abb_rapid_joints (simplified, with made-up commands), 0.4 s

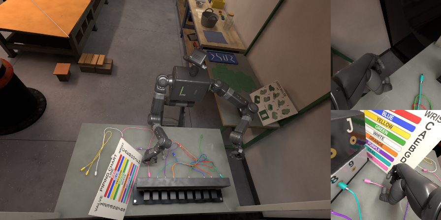R joints 36 8 -13 89 -22 -105 93, 566 -285 918, 34 8 -94, 7 -100 -7, 14, tips 18 26 106, 17 68 108, 6 44 74, -10 40 66, -22 40 59. L joints 76 57 -82 99 47 -88 127, 540 362 963, 29 -19 -94, -24 -96 12, 14, tips 17 -27 106, 17 -68 108, 6 -43 74, -10 -40 66, -22 -39 60. Torso joints 337. Base. Camera 870 -355 2057, -56 14 -81, 3 99 15
T_ROB_R: MoveAbsJ [35.7,7.9,-13.0,89.2,-21.9,-105.4,92.8], v10, fine, tool0;
T_ROB_R: g_MoveTo 14.4;
T_ROB_R: Set_thumb [17.6,26.3,106.3];
T_ROB_R: Set_index [17.5,67.8,107.5];
T_ROB_R: Set_middle [6.3,43.6,74.1];
T_ROB_R: Set_ring [-9.9,40.1,66.0];
T_ROB_R: Set_little [-21.6,39.6,59.5];
T_ROB_L: MoveAbsJ [76.4,57.1,-81.8,99.2,46.8,-87.7,126.6], v10, fine, tool0;
T_ROB_L: g_MoveTo 14.0;
T_ROB_L: Set_thumb [16.9,-26.5,106.3];
T_ROB_L: Set_index [17.3,-67.9,107.6];
T_ROB_L: Set_middle [5.8,-43.1,73.9];
T_ROB_L: Set_ring [-10.2,-40.0,66.2];
T_ROB_L: Set_little [-21.5,-38.6,59.5];
Set_torso [337.1];
Set_base [0.0,0.0,0.0];

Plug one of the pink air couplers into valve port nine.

T_ROB_R: MoveAbsJ [31.5,14.8,-12.0,104.8,-10.6,-103.3,79.5], v200, fine, tool0;
T_ROB_R: g_MoveTo 14.7;
T_ROB_R: Set_thumb [17.2,26.4,106.8];
T_ROB_R: Set_index [17.2,67.5,107.7];
T_ROB_R: Set_middle [6.3,43.9,74.1];
T_ROB_R: Set_ring [-10.0,40.0,66.0];
T_ROB_R: Set_little [-21.3,40.0,58.7];
T_ROB_L: MoveAbsJ [76.5,57.1,-81.7,99.2,46.9,-87.8,126.6], v10, fine, tool0;
T_ROB_L: Set_thumb [17.0,-26.6,106.5];
T_ROB_L: Set_index [17.4,-67.6,107.5];
T_ROB_L: Set_middle [5.7,-43.2,74.1];
T_ROB_L: Set_ring [-10.2,-39.9,66.1];
T_ROB_L: Set_little [-21.3,-38.6,59.5];
Set_torso [336.1];
Set_base [-0.1,0.1,0.0];
